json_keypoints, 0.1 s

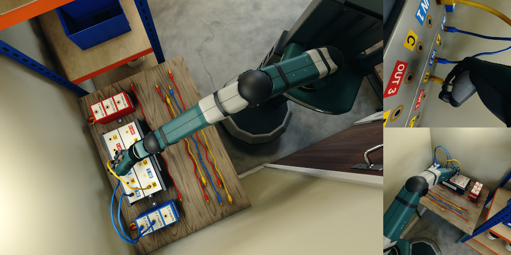R 671 -548 142, 11 -80 -59, 99 10 4, 1, tips 18 33 107, 19 56 108, 6 44 74. Base. Camera 522 -269 1032, -11 -6 -99, -42 91 -1
{"arm": {"points": [657.9, -451.9, 212.3, 660.2, -549.3, 141.4, 681.3, -547.1, 142.2], "thumb": [17.7, 33.4, 106.7], "index": [18.5, 55.6, 108.4], "middle": [6.4, 43.6, 74.3]}, "base": [0.0, 0.0, 0.000]}

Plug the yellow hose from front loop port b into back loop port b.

{"arm": {"points": [657.2, -452.8, 211.6, 659.1, -550.2, 140.7, 681.1, -547.9, 141.5], "thumb": [17.7, 31.1, 106.7], "index": [19.5, 50.2, 107.9], "middle": [6.3, 43.2, 74.5]}}
